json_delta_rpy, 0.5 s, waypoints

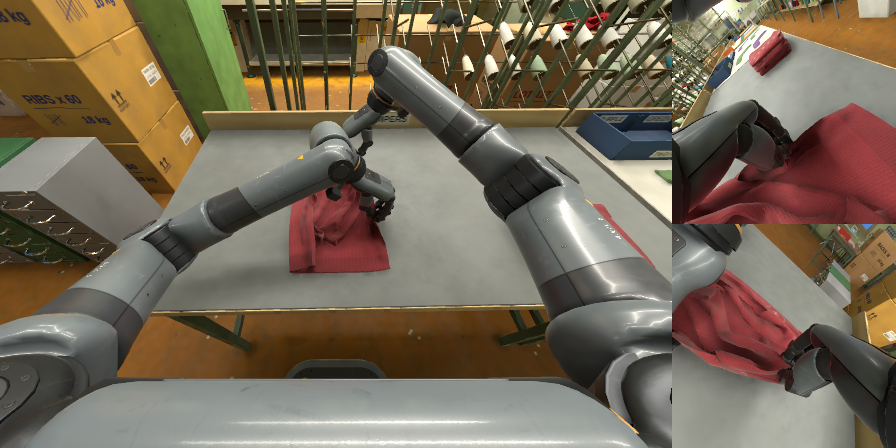R 663 -64 87, 0 -14 -99, -2 99 -14, 0, tips 16 46 120, 24 58 124, 6 58 124, -13 53 121. L 482 -96 41, -1 -1 -100, -3 100 -1, 0, tips 17 -45 120, 24 -57 125, 6 -56 124, -13 -51 121. Base. Head 0 53. Camera 124 0 482, 60 0 -80, 0 -100 0

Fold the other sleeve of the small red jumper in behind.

{"right": {"position": {"x": 2.7, "y": 9.2, "z": -3.1}, "rotation": {"roll": -1.1, "pitch": 0.1, "yaw": 0.1}, "thumb": {"thumb_x": 5.1, "thumb_y": 25.9, "thumb_z": -14.6}, "index": {"index_x": -1.9, "index_y": -20.6, "index_z": -9.4}, "middle": {"middle_x": 0.0, "middle_y": -10.8, "middle_z": -5.0}, "ring": {"ring_x": -0.1, "ring_y": 0.6, "ring_z": 0.0}}, "left": {"position": {"x": -3.6, "y": 22.9, "z": 14.3}, "rotation": {"roll": -1.8, "pitch": -0.1, "yaw": 0.0}, "thumb": {"thumb_x": 5.0, "thumb_y": -28.9, "thumb_z": -16.0}, "index": {"index_x": -1.9, "index_y": 22.6, "index_z": -10.5}, "middle": {"middle_x": 0.0, "middle_y": 11.0, "middle_z": -5.0}, "ring": {"ring_x": -0.1, "ring_y": 0.2, "ring_z": 0.0}}}
